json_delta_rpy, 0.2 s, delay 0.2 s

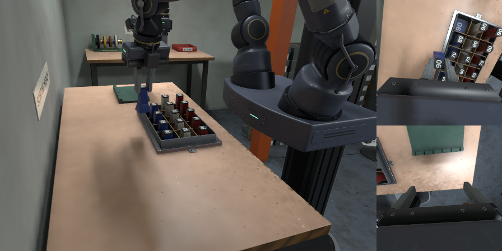R 341 -401 182, 0 0 -100, -1 -100 0, 110. L 491 -24 144, 4 -23 -97, -98 -20 0, 23. Base. Camera 644 700 364, -34 -85 -41, -93 35 5

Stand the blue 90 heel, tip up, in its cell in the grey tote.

{"left": {"position": {"x": -17.0, "y": -41.9, "z": -3.4}, "rotation": {"roll": 0.3, "pitch": 0.0, "yaw": -4.1}, "grip": 0.00}}
